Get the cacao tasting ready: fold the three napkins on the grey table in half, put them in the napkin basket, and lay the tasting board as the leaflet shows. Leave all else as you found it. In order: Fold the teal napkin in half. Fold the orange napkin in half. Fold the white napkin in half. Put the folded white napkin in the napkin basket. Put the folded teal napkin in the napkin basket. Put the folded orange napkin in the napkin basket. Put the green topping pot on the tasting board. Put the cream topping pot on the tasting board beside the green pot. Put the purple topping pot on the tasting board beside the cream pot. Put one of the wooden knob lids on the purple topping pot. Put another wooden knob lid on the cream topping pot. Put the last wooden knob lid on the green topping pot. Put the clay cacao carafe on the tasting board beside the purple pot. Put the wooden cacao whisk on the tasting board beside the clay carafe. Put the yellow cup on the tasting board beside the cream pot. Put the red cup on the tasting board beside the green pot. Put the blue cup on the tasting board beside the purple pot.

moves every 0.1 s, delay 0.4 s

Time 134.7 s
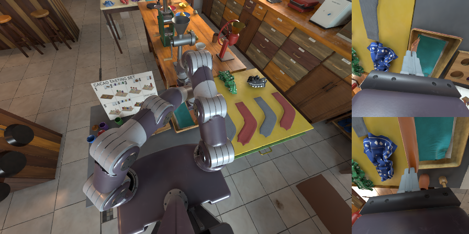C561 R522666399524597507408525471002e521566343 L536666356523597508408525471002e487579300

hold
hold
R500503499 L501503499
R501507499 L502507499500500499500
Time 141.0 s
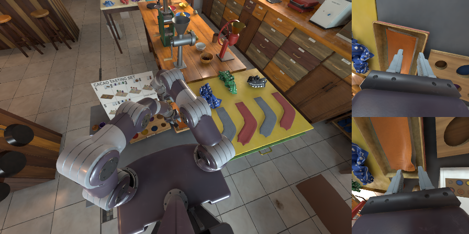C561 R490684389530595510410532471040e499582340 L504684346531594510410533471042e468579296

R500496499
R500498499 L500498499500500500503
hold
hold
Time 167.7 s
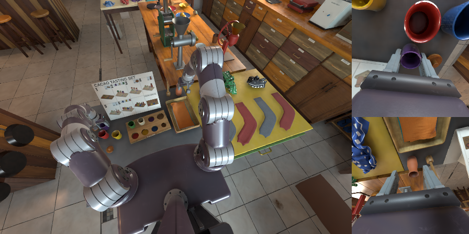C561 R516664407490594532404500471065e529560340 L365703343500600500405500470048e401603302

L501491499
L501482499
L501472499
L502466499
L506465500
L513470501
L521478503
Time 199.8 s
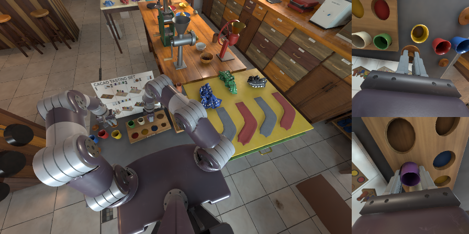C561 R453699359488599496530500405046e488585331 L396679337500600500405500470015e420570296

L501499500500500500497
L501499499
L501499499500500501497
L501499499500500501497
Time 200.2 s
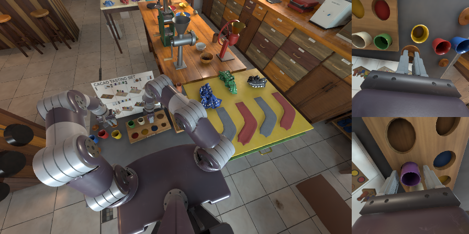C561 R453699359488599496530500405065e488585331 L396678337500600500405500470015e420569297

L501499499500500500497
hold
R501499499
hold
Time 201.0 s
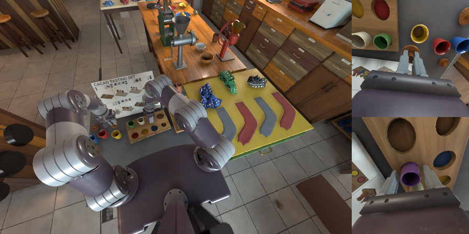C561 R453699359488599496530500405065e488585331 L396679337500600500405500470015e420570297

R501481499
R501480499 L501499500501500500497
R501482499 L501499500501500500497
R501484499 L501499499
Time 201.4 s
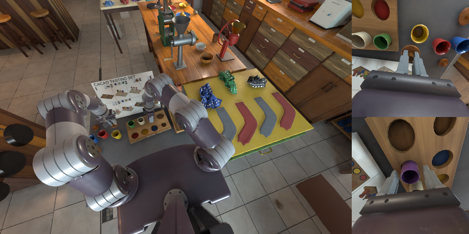C561 R454694359488599496530500405065e489580330 L396678337500600499405500470015e421569296

R501488499500500501500
R501491499 L501499499500500501497
R501494500 L501499499500500501497
R501497500 L501499500500500500497
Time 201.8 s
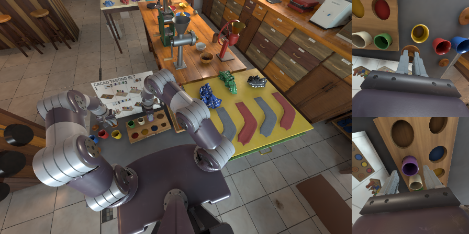C561 R454687359488599496530500405065e490575329 L396678337500600500405500470015e420569296

hold
hold
R507496502500504500500 L505498500
R514493506500508499500 L510498502
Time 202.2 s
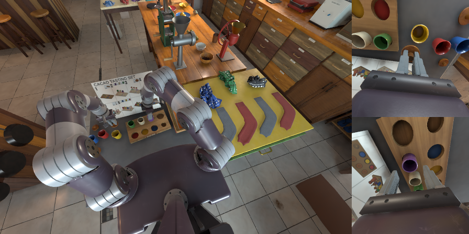C561 R453684359487599496530500405065e491573329 L396678337500600500405500470015e421569296

R521490510500513499500 L515498504
R525488513500516499500 L517499505
R527487514500517499500 L518499505
R527487514501517499500 L519499505
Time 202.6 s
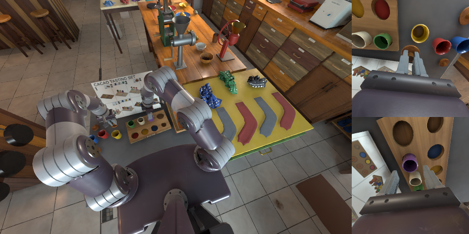C561 R456683360488599497525500403065e493571329 L398678338500600500405500470015e422569297

R527488515501517500500 L520499506
R526489516501516500500 L521499507
R525490517502516501500 L522499507
R525492518503517501500 L523499508
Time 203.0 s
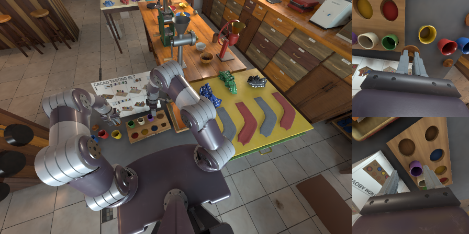C561 R466678366488599501501501400065e499566331 L405678340500600500405500470015e425569298

R525492519503517502500 L524499508500500500497
R525492519503516502500 L524499508
R525492519503516502500 L523499508500500499497
R524492519503517502500 L523499508
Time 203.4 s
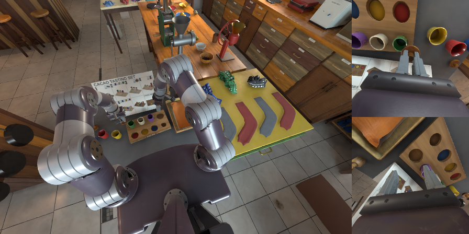C561 R475674373488599505479503402065e506562333 L413678343500600500405500470015e430569300

R524492518503517502500 L523500508
R525492519503516502500 L523500508
R525492519503516502500 L524499508
R525492519503517501500 L524499507
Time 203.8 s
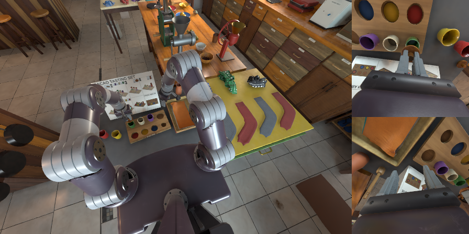C561 R485671382486598512456505410065e513560334 L422678347500600499405500470015e435569303

R525492518503517501500 L523499507
R524492518503516502500 L523499508501500500497
R524492519503516502500 L523500508501500500497
R524492519503517502500 L522501508500500499497
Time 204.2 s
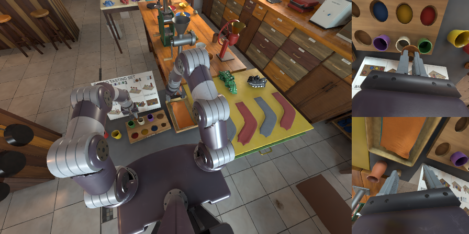C561 R496668390487597519435507424065e519559336 L432678351500600499405500470015e441570305

R521493520503516503500 L521502507500500499497
R518494521502515505500 L519503507
R516496519502514505500 L517503506
R513497517502513504500 L514503505501500500497
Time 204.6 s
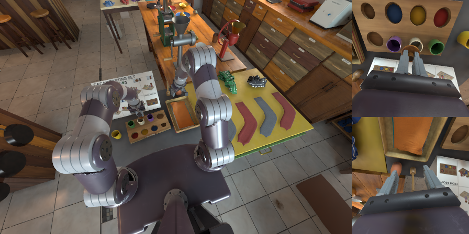C561 R507665400491596527416507446065e524559338 L443679355500600500405500470015e446572307

R509497512501510503500 L511502504501500500497
R506497508501506502500 L507501502500500500497
R503497504501503501500 L503501500500500499497
L501500499500500499497
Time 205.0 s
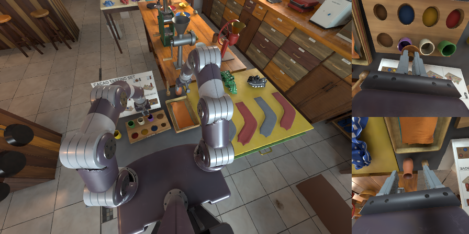C561 R513664407490595531407502462065e528561340 L449680358500600499405500470015e450574309

hold
hold
hold
L499499499501500500497
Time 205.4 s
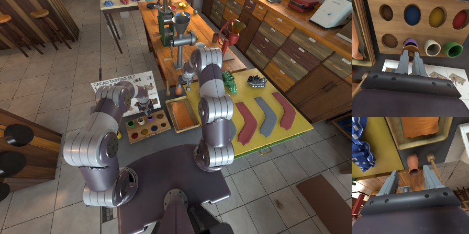C561 R515663411490594532404500470065e529562341 L452681359500600500405500470015e451575309

R499499498 L499499499501500500497
R498499498
R498499498
L500499499500500500497
L500499499500500500497
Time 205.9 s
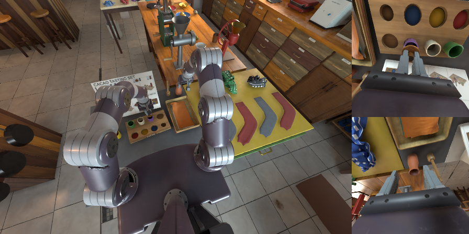C561 R515663411490594532405500470065e529562341 L452681359500600500405500470015e451575309

L500499499500500500497
L500500499500500500497
L500502499500500500497
L499504498500500500497
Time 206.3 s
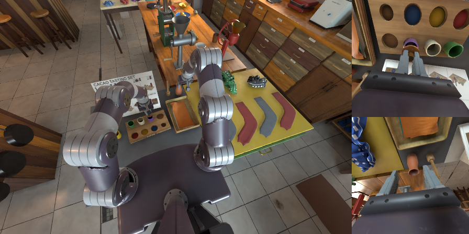C561 R515663411490594532405500470065e529562341 L452681359500600500405500470015e451575309

L499505499500500500497
L499505499500500500497
L500504499500500500497
L500504498500500501497
L500504498500500501497
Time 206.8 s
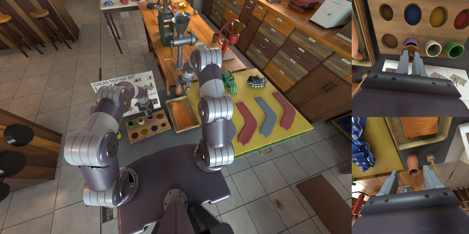C561 R515663411490594532405500470065e529562341 L452683359500600500405500470015e451576310

L499505498500500500497
L499505499
L499505499
L500504499
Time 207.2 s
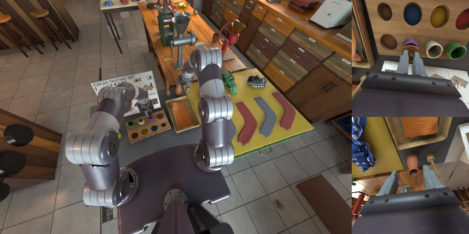C561 R515663411490594532405500470065e529562341 L452685359499600500405499470015e451578311

L500504499501500500497
L500504499501500500497
L499504499500500500500
L499505498500500500497
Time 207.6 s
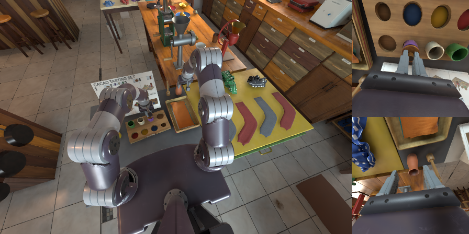C561 R515663411490594532405500470065e529562341 L452688359500600499405499470015e451580311

L500505499500500500497
L500504499
L500499499
hold
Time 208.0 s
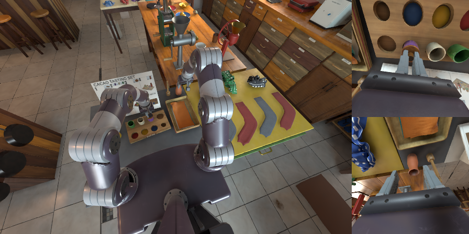C561 R515663411490594532405500470065e529562341 L452690359499600500405499470015e451581312

hold
hold
hold
hold
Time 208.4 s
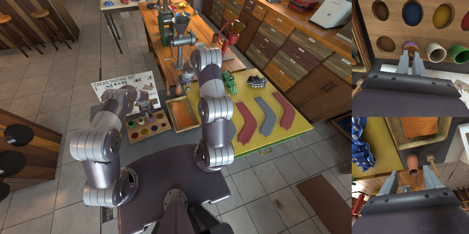C561 R515663411490594532405500470065e529562341 L452690360500600500405499470015e451582312

L500499498500500500517
hold
hold
L499499499
hold
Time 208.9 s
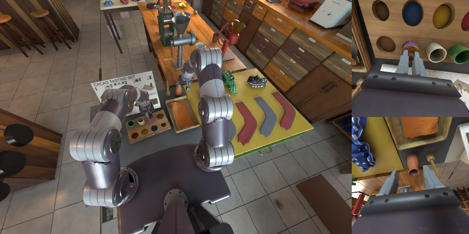C561 R515663411490594532405500470065e529562341 L452690359499600500405499470016e451581312

hold
L500498499
L500494499
L500488499
L500486499
L500486499
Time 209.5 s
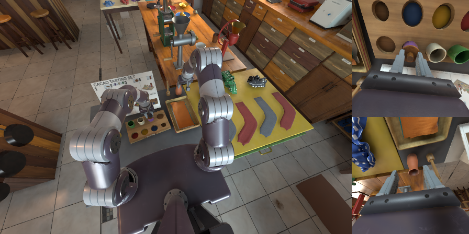C561 R515663411490594532405500470065e529562341 L452690359499600500405499470032e451581312

L500486500500500499500
L499486499
L495488496
L490490492
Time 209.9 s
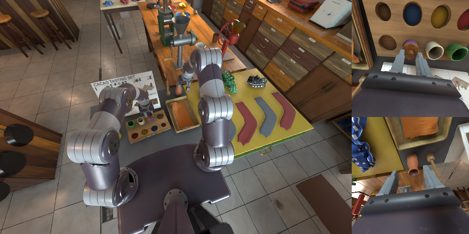C561 R515663411490594532405500470065e529562341 L452685359499600500405499470032e451578311

L485493489
L480496485
L474500480
L468501477
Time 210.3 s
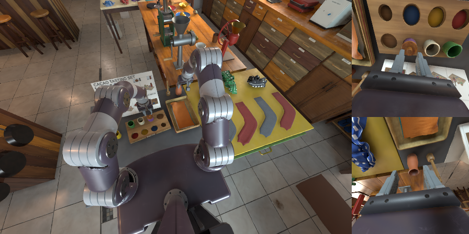C561 R515663411490594532405500470065e529562341 L450680358500600500405500470032e450573309

L465502475
L465502475
L465502475
L465502474500500501500
